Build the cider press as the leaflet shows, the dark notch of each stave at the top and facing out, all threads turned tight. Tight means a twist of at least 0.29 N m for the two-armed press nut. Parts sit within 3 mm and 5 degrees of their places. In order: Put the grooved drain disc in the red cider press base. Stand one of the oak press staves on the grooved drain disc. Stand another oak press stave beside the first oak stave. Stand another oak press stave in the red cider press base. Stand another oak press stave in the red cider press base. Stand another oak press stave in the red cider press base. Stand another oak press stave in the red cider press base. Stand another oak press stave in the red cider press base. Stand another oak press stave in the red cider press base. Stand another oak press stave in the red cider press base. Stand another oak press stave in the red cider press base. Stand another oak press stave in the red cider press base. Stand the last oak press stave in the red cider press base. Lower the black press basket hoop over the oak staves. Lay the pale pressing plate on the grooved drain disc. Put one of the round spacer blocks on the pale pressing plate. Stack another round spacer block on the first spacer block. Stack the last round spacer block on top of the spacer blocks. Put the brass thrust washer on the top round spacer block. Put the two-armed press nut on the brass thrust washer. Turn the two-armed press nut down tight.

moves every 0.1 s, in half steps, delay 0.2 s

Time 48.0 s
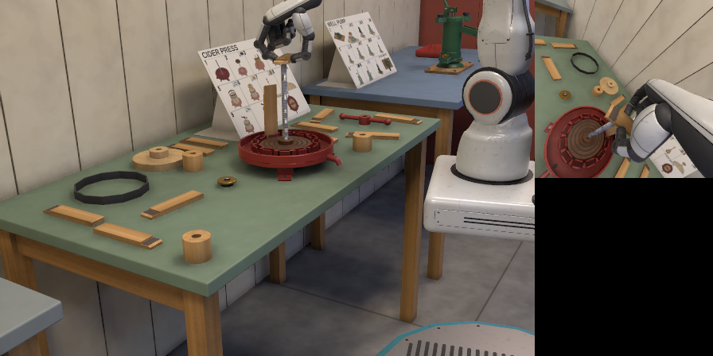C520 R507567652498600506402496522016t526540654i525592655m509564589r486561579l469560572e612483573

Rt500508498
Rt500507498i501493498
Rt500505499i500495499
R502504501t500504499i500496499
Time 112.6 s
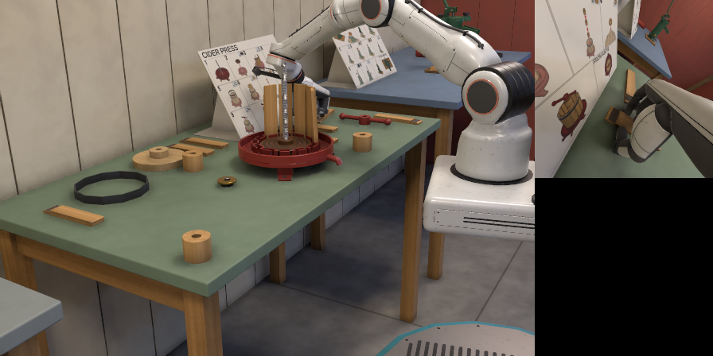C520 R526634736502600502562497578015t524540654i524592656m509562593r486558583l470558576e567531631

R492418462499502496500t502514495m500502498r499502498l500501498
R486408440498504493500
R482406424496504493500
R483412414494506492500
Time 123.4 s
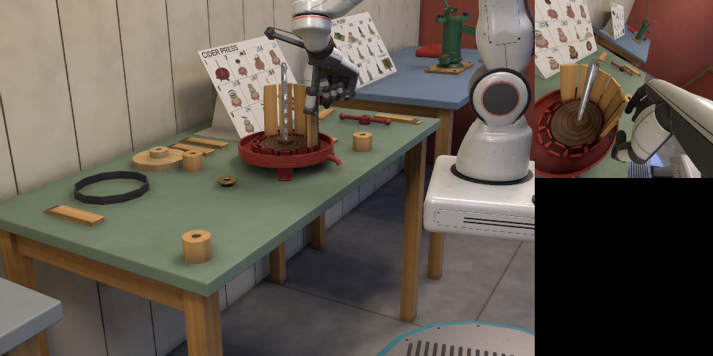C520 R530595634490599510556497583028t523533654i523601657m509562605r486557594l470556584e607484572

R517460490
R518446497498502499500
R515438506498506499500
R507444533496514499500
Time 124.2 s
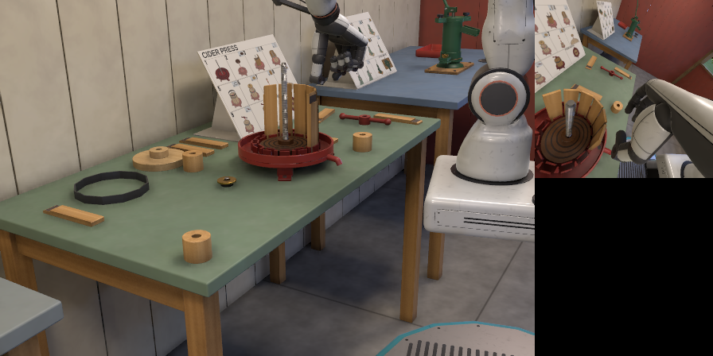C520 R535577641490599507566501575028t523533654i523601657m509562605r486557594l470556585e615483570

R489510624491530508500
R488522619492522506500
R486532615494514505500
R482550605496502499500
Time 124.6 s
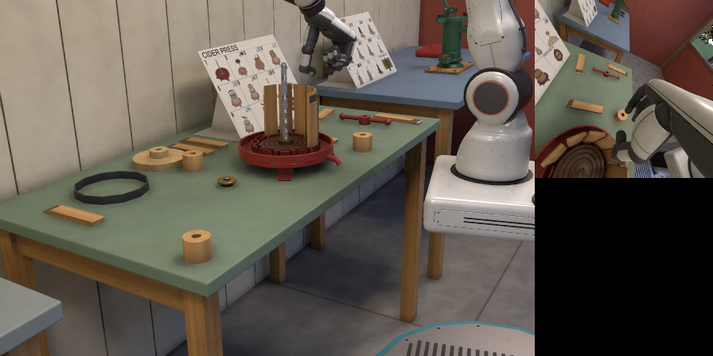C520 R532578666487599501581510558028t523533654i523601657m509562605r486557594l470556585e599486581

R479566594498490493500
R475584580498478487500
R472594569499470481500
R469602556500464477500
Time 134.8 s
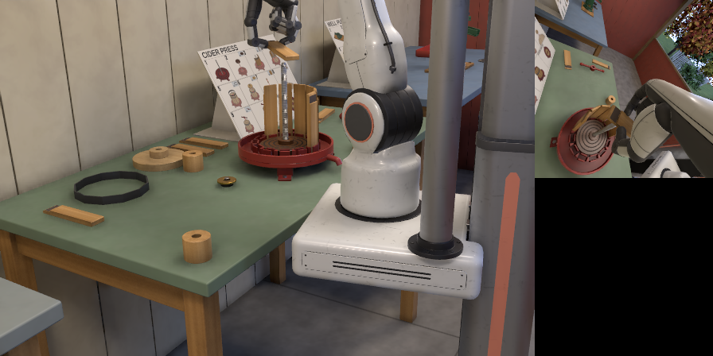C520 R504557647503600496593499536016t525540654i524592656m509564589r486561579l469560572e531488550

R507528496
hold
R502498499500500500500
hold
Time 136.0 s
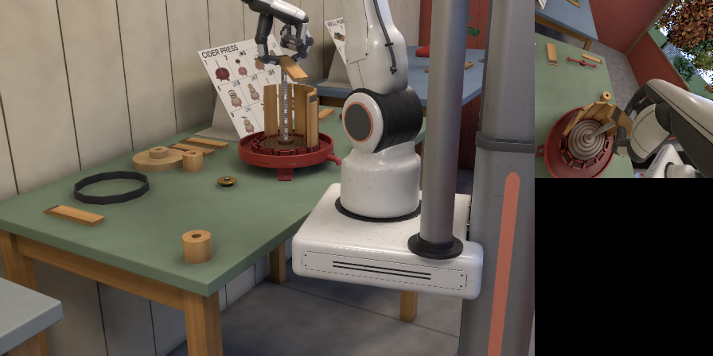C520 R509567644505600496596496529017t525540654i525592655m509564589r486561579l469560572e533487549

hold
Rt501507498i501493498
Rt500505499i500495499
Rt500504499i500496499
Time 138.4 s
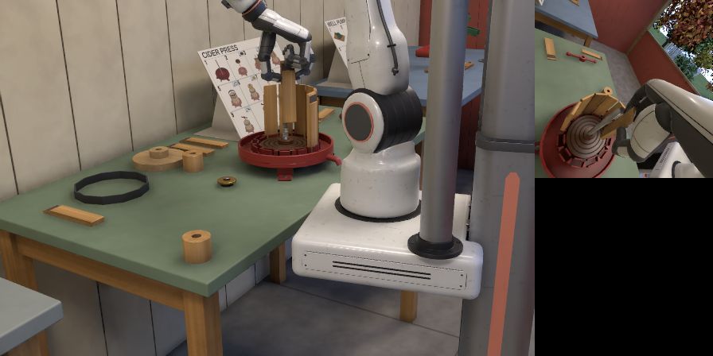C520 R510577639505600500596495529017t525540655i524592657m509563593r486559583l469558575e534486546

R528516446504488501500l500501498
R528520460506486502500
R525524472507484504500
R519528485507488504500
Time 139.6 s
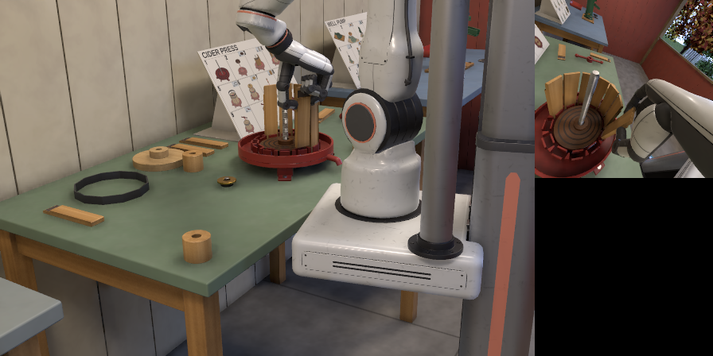C520 R518590626499599516590494544017t525540655i524592656m509564590r486560580l469559572e550483525

hold
R500500500
R498500501
hold
R500500500
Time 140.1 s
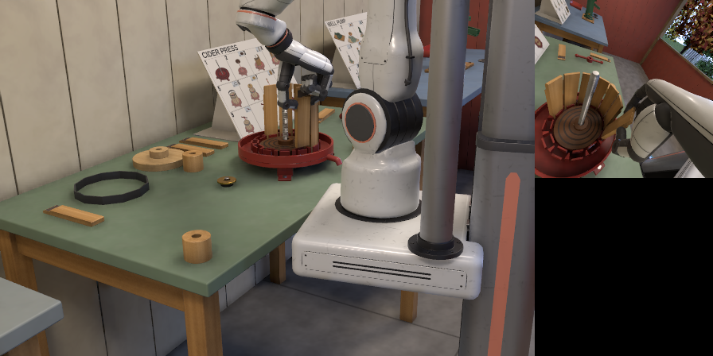C520 R518590626499599516590494544017t525540655i524592656m509564590r486560580l469559572e549483525

hold
hold
R500498500499500502500
R502498501496500505500
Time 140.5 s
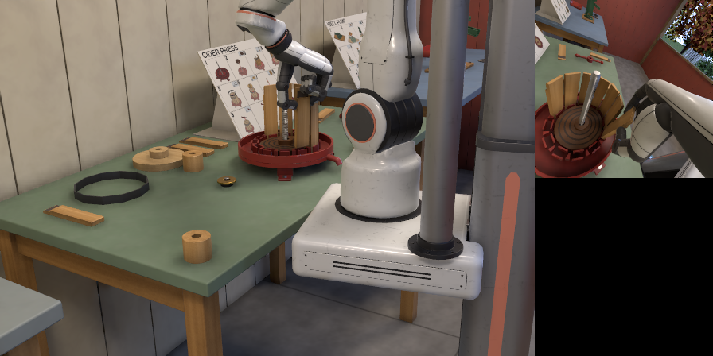C520 R518591626499599516590494544017t525540655i524592656m509564590r486560580l469559572e549483526

R504498501496500505500
R504500499
R501504498
R500508500
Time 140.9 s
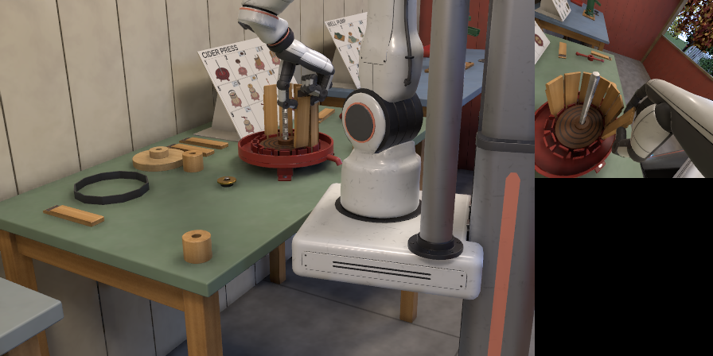C520 R518590626496599514590498544017t525540655i524592656m509564590r486560580l469559572e550483525

R499510502
R499510502498500499500
R499510502496500499500
R499510504496500499500
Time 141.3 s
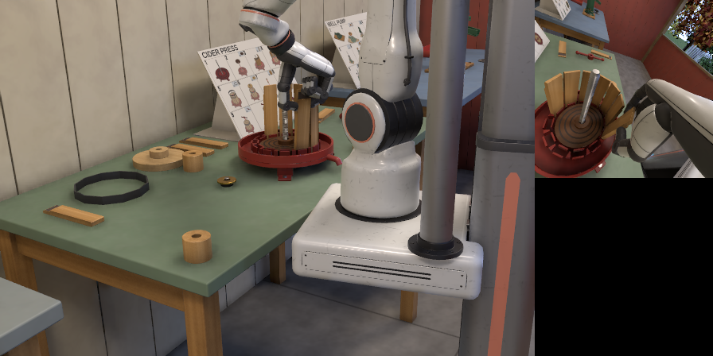C520 R518592626496599514590498544017t525540655i524592656m509564590r486560580l469559572e549483526

R499508504
hold
hold
hold
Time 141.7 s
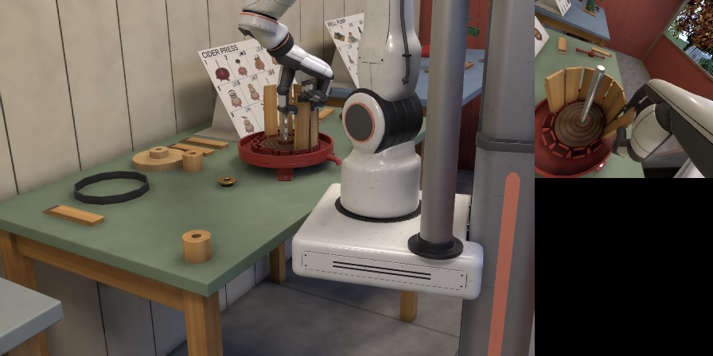C520 R518594627496599512590498544017t525540655i524592656m509564590r486560580l469559572e547483528

R501500498t500503499i500497499
R501502498t500499500i500499500
R501504498i500501500
Rt500499500i500502500
R501502498t500498500i500503500
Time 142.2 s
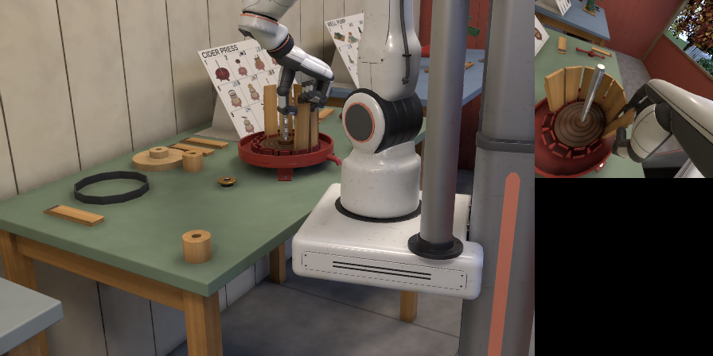C520 R518595627496599512590498544018t524538655i524592657m509564590r486560580l469559572e547483528

R501500496t500497500i500503499
Rt499494500i499507500m500499506r500499502l501498503
Rm500498510r500497509l501497505
Ri499504500m500498511l501497508
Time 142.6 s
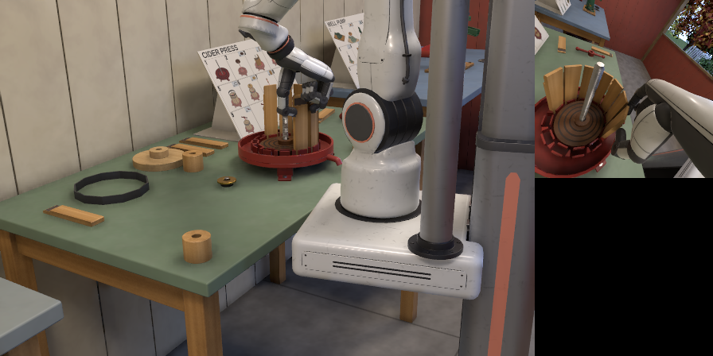C520 R518595626496599512590498544023t524536655i524596656m509564590r486560580l469559573e547483528

Rm499500508r500499504
Rm499500506r500500503l500500504
Rr500500503l501500502
Rr500499504l501500503
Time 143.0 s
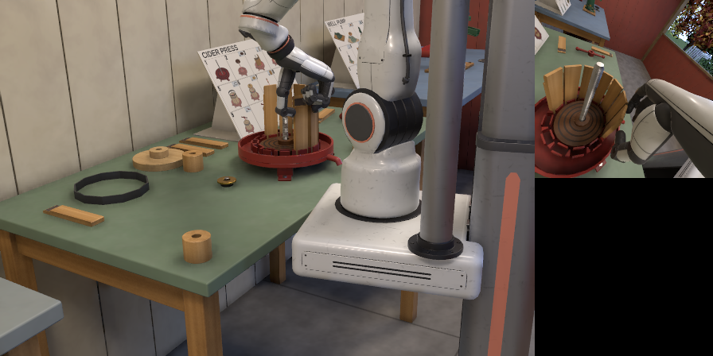C520 R518595626496599512590498544028t524532655i523601656m509562602r486558588l469556580e548483528

Rr500500503
Rr500500503l500500502
hold
hold
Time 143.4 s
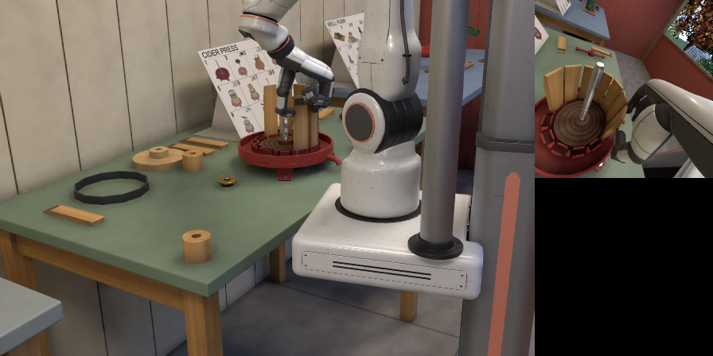C520 R518595626496599512590498544028t524532655i523601656m508562605r486557592l470556583e547483528

hold
R504498493
R509494484498500499500
R510486480
R510480480
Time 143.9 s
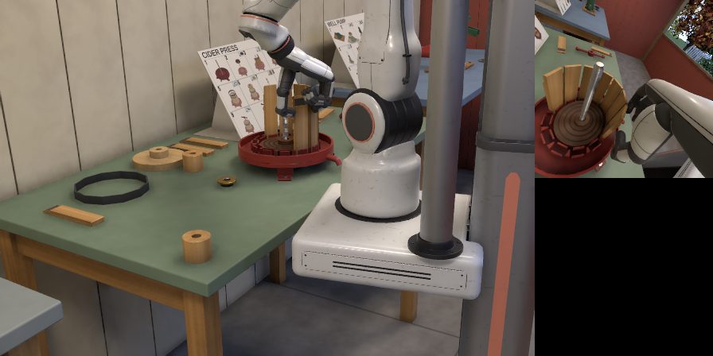C520 R519595626496599512590498544028t524532655i523601656m508562605r486557594l469556584e548483527

R510470480
R509458482
R501446484498496499500
R487446482496490499500
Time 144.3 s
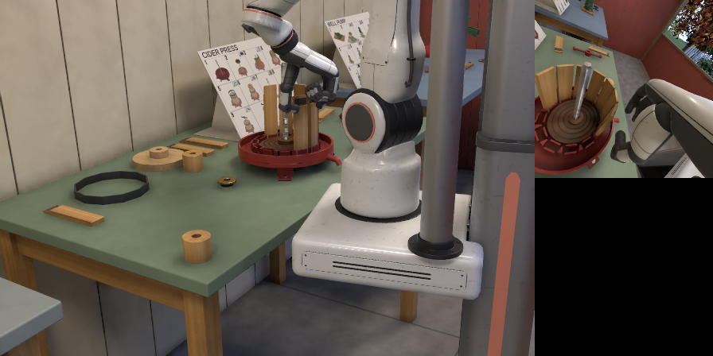C520 R521591621497599511590498544028t524532655i523601656m508562605r486557594l469556584e552484522

R455464476493476496500
R422488473487462494500
R398510472485454494500
R384524470485448494500
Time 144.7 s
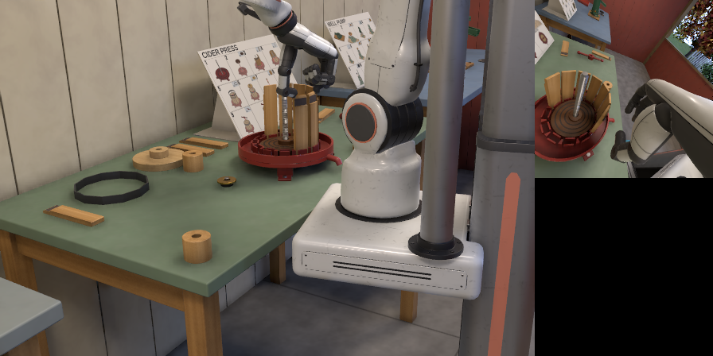C520 R517581617497600509585498552028t524532655i523601656m508562605r486557594l469556584e557485517

R378530467485446494500
R383532466487446496500
R385534465490448497500
R386536463492448498500
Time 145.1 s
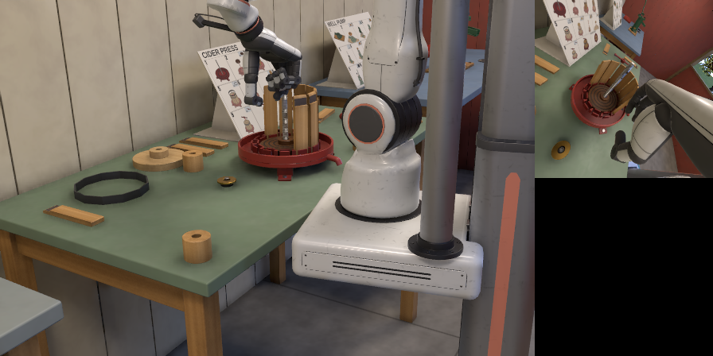C520 R493585610503600498561500579028t524532655i523601656m508562605r486557594l469556584e552483524

R382538462492446498500
R384538460494446498500
R385538458496448499500
R386536456498448499500
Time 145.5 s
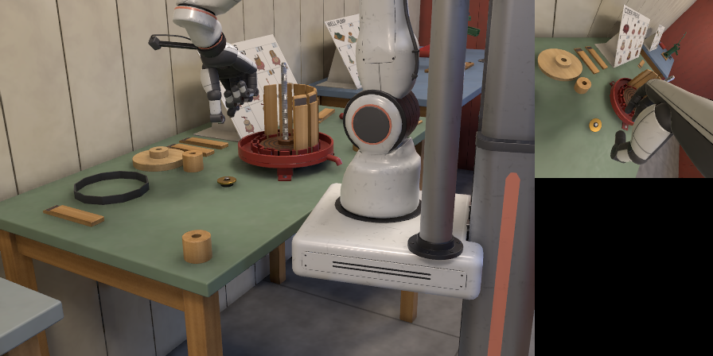C520 R469592603510599494526504596028t524532655i523601656m508562605r486557594l469556584e542483531

R388536457500448500500
R390536456499450502500
R389538453501450502500
R389540453501450502500
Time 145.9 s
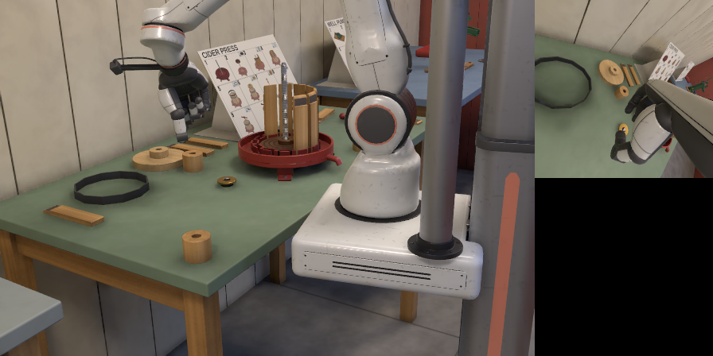C520 R444600594516599497488505599028t524532655i523601656m508562605r486557594l469556584e529485534

R391542454503450503500
R392544454505450504500
R395544453505452504500
R397546453505452506500
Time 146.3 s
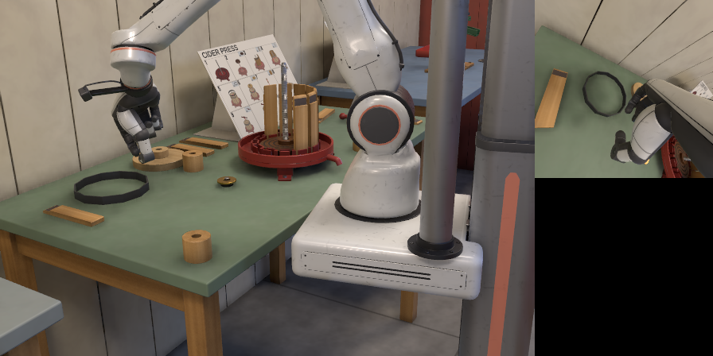C520 R420609585517598505453504588028t524532655i523601656m508562605r486557594l469556584e515490535

R406554458505454506500
R421560465505460506500
R452556480504472507500
R481546494500484506500
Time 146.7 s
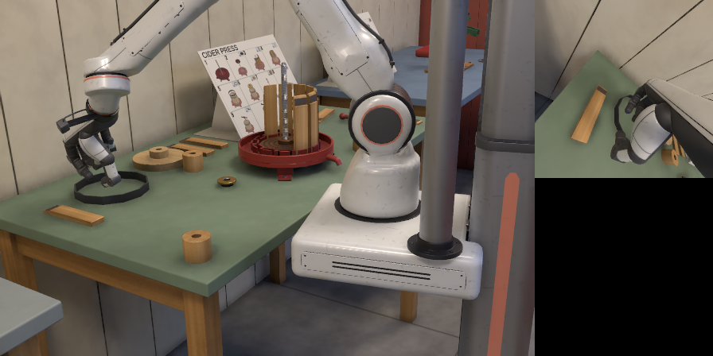C520 R397619577514598515425501566028t524532655i523601656m508562605r486557594l469556584e500497535

R498528501
hold
hold
hold
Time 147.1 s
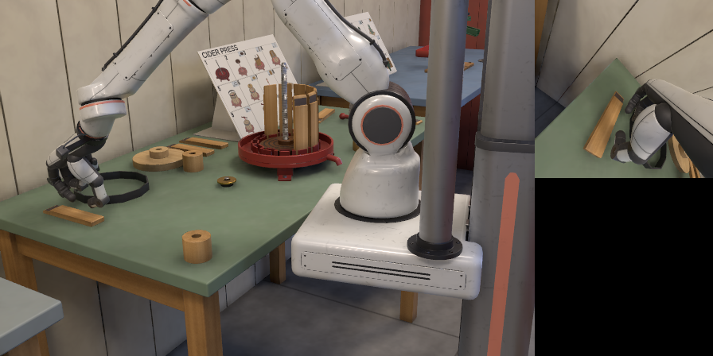C520 R390629575510598519417498555028t524532655i523601656m508562605r486557594l469556584e494502536

hold
R501498502
hold
hold
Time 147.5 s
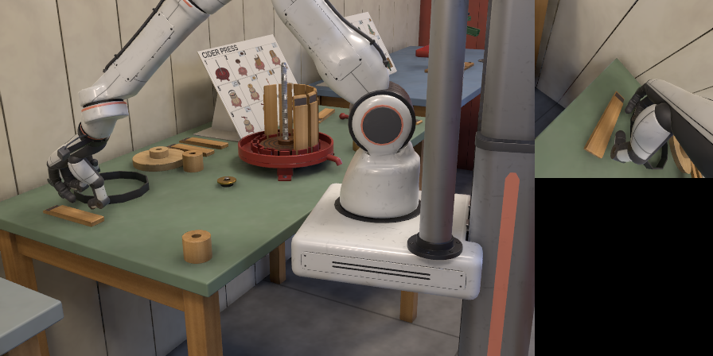C520 R390629574509598518417498555028t524532655i523601656m508562605r486557594l469556584e494501536

R502498501
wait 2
R502508501502500501500
R502518499
R498518491
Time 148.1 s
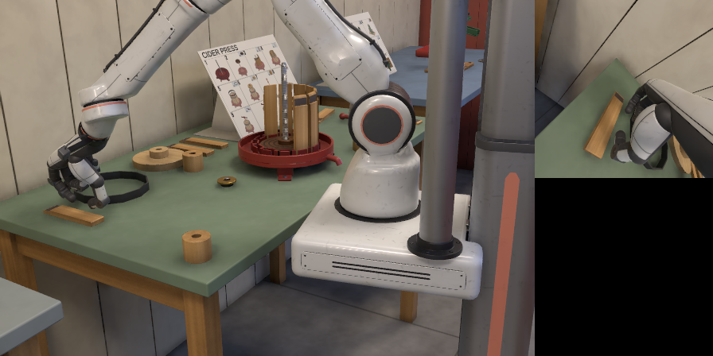C520 R390629575509598519417497555028t524532655i523601656m508562605r486557594l469556584e494501536

R494508486
R495500488
hold
hold
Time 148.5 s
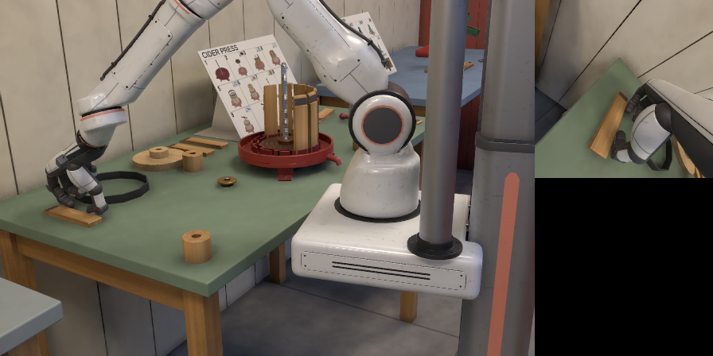C520 R389632573509598519417497555028t523532655i523601656m508562605r486557594l469556584e492503536

hold
R505482506
R507462510
R506442514500506500500
R501438517500514500500
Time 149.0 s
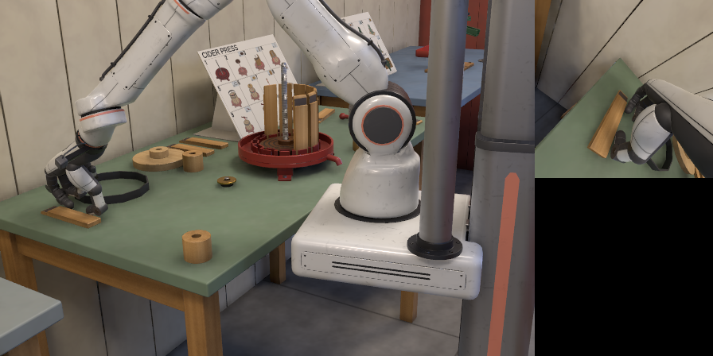C520 R389632573509598519417497555028t524532655i523601656m508562605r486557594l469556584e492503535

R492450514501528498500
R485466508501544496500
R479478500501558498500
R478486498500566500500
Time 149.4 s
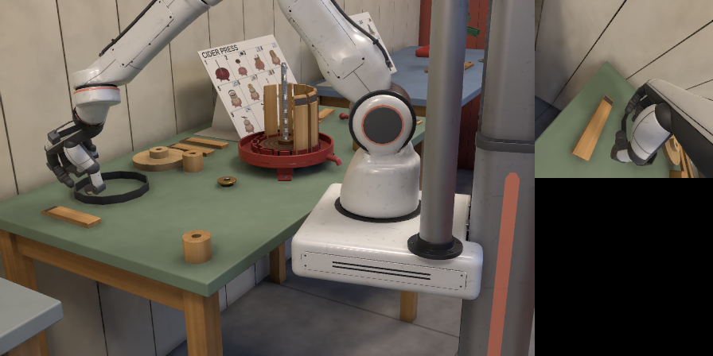C520 R389619576511598518423497564028t523532655i523601656m508562605r486557594l469556584e496500535

R478494496501572502500
R479500492503574505500
R482502491504576509500
R484504489503578511500
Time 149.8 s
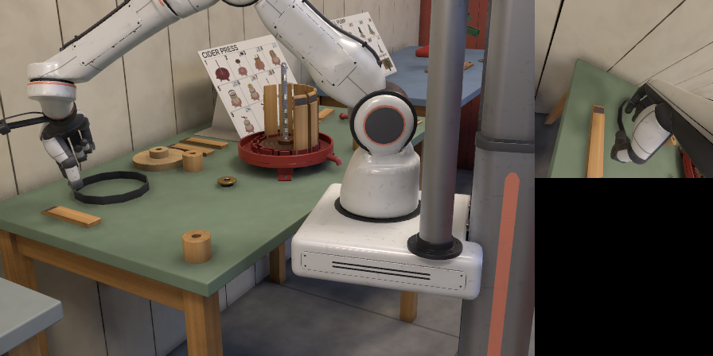C520 R385616575517598510462497593028t524532655i523601656m508562605r486557594l469556584e484510533

R484510489504580516500
R487520488503578518500
R493532490504566516500
R496540493503548511500
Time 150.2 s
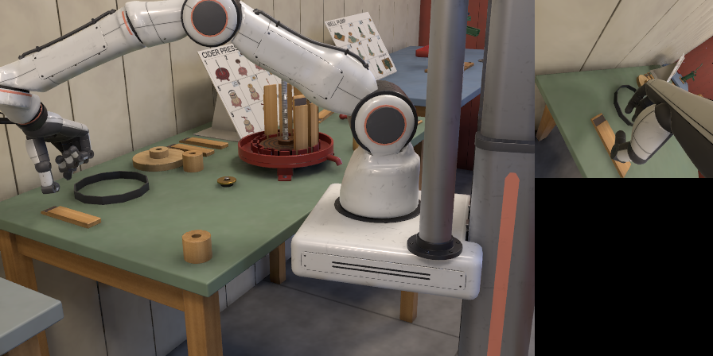C520 R381616573512599504512495599028t523532655i523601656m508562605r486557594l469556584e471527532

R499548496500530506500
R502546499499514504500
R504528501
R502506501
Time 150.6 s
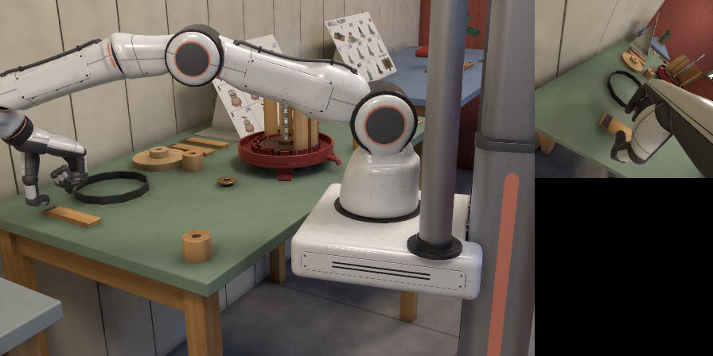C520 R378625570502600503556496583028t523532655i523601656m508562605r486557594l469556584e464543532

R502498501
hold
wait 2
R502502501
R501512498500502500500
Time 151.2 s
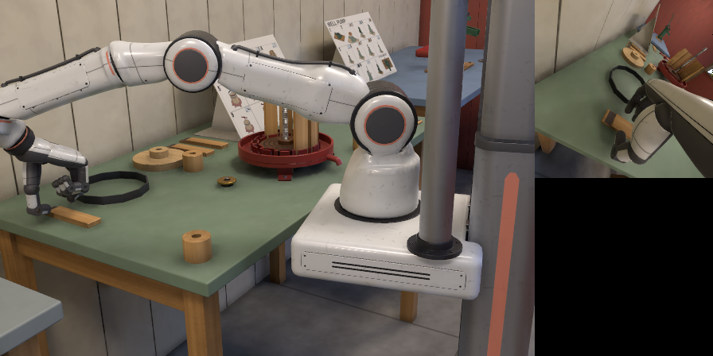C520 R378629570502600503557497582028t523532655i523601656m508562605r486557594l469556584e463544532

R501518498
R500518500
R500510500
R502508501
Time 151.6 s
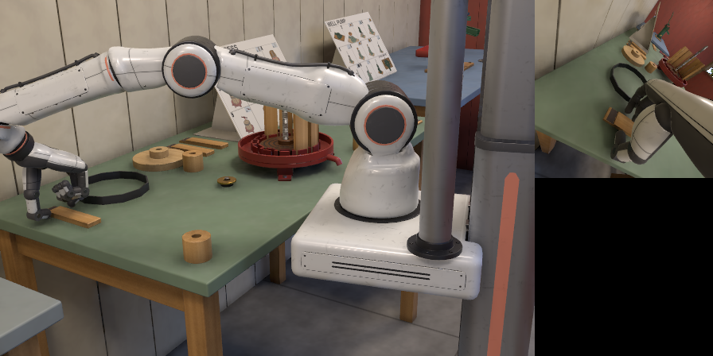C520 R378632570502600503558497582028t523532655i523601656m508562605r486557594l469556584e462547532

R504506501
R504506501t500501500
hold
hold
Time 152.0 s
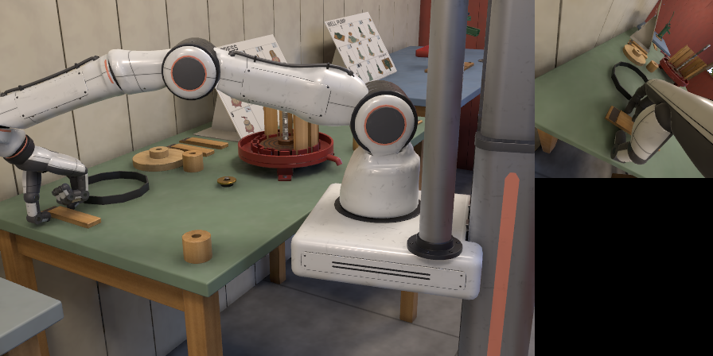C520 R377633570502600503558497582028t523532654i523601656m508562605r486557594l469556584e462548532

Rt501508500i501495500
R504506501t501513501i501489501
Rt501513501i501489501
Ri501489501
Rt500497499i500498499
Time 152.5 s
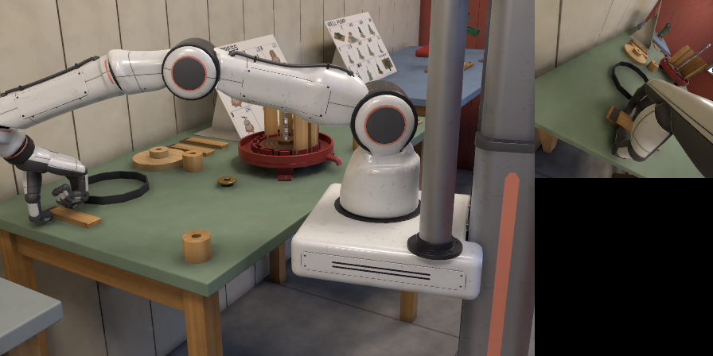C520 R377633570501600503558497582017t524540654i524595656m508562605r486557594l469556584e462548532

Rt501503496i502492495m500500497r500500496l501500497
R504506499t501510494i502487493m501500495l501501496
Rt501512495i502487494r500500496
Rt501515496i502486495m500500495r500500496l501501496
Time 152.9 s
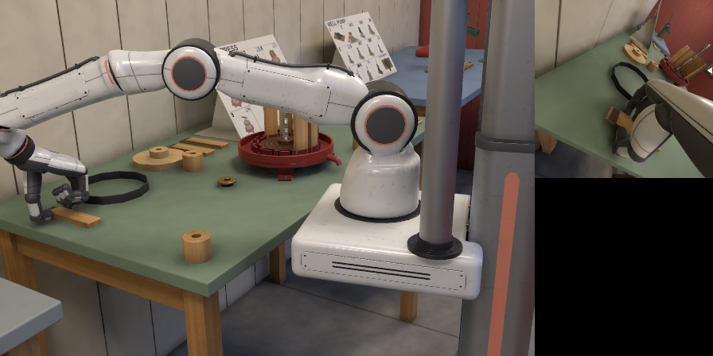C520 R377634570502600503558497582016t524540654i524593656m508562604r486557593l470556584e462548532

R504502501m500500496r500500496
Rm500500496r500501496l501501497
Rm500500496r500501496l500501497
Rm500500496r500501496l500501497
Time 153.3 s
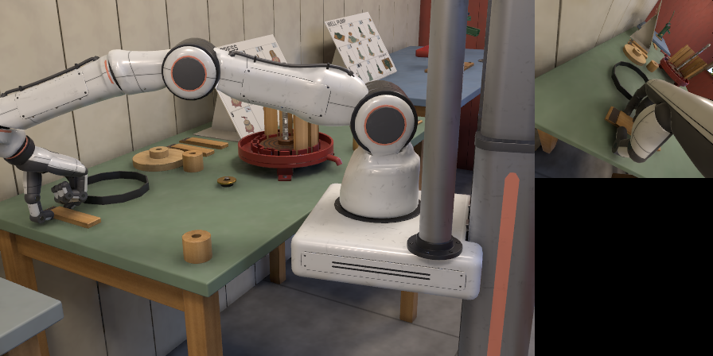C520 R377634570501600503558497582015t524540654i525592655m509562597r486557587l470557578e462548532

R506492502m500500496r499501496l500501497
R509474505501502498500m500501496r499501497l500501497
R522450517499508498500
R542432533495514494500m500502498r500502498l500501498
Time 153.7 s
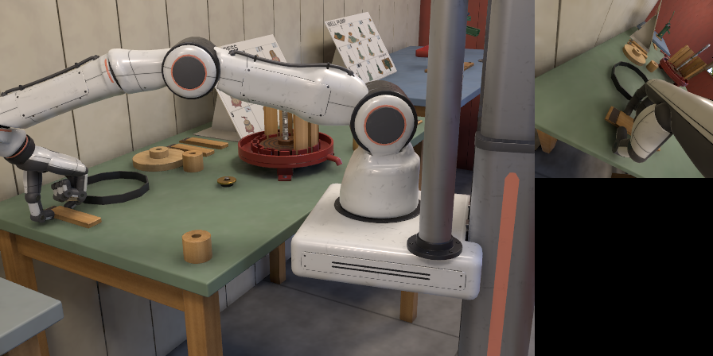C520 R378633570502600503558497582015t524541654i524592656m509562592r486558582l470558574e462547532

R561428549492520491500
R575432557491524489500
R584438562491528489500
R586442562493526490500
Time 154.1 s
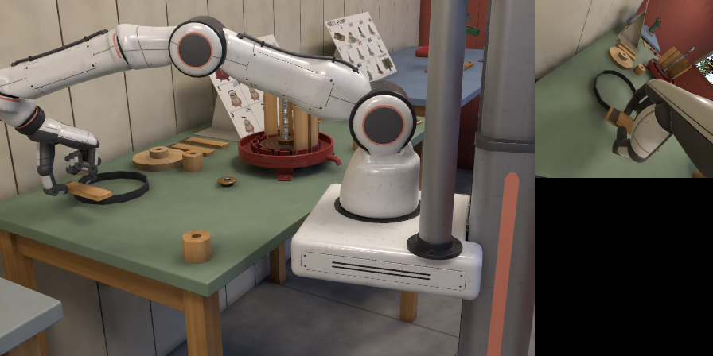C520 R388619577506600498567498574016t524541654i524592656m509564589r486560580l469560572e466538536

R588444563493526490500
R590444562493526490500
R592446562495526490500
R594446563495526490500
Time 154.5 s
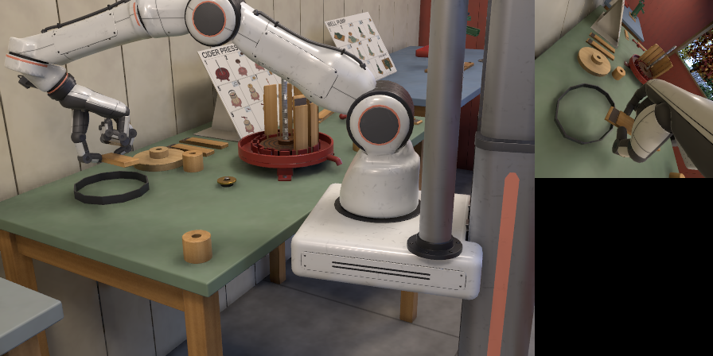C520 R406607590510599490580498560016t524541654i524592656m509564589r486560580l469560572e474526545

R596446563496526493500
R597448561496528493500
R597448559496528493500
R595450559497526495500
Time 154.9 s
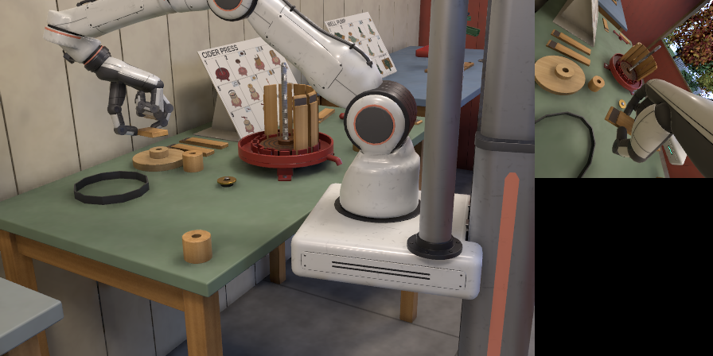C520 R426595603511598485590497543016t524541654i524592656m509564589r486560580l469560572e483516553

R596450557499524496500
R597450555501524496500
R597450553501524496500
R599450554503524497500
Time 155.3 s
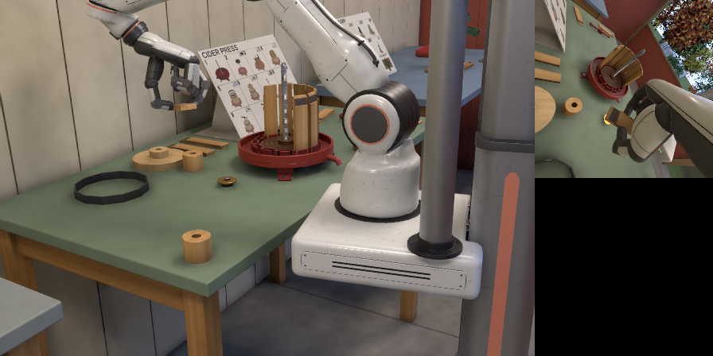C520 R446585615509598481597496525016t524541654i524592656m509564589r486560580l469560572e495508559

R601450554504524499500
R600452550504524499500
R601452548505522497500
R603452548507522498500
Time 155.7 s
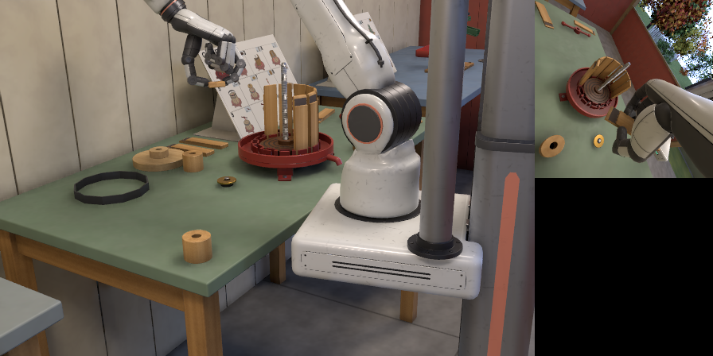C520 R464575625505598482600497509016t524541654i524592656m509564589r486560580l469560572e507501562

R603454547509522498500
R605456547511520497500
R600464543511518497500
R589476536509518496500
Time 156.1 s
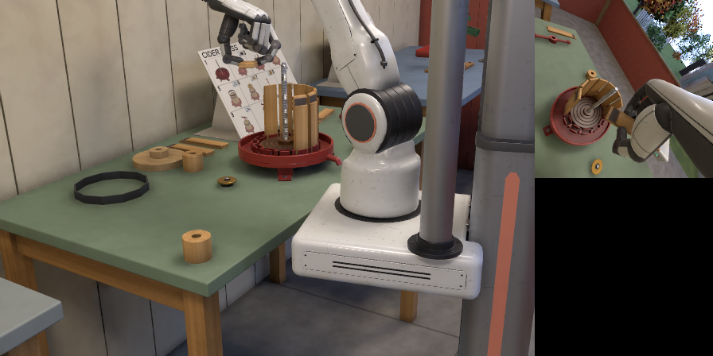C520 R488564636501599487600497490016t524541654i524592656m509564589r486560580l469560572e517496563

R567494528507514496500
R541516516507508498500
R519520506
R506510500
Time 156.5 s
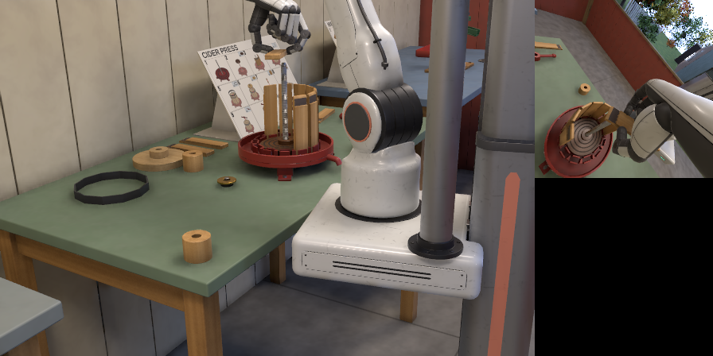C520 R505561644501600493598498479016t524541654i524592656m509564589r486560580l469560572e525494563

R501500498501500498500
hold
hold
R499506498501500498500t502512496i502488496m500500499r499501499
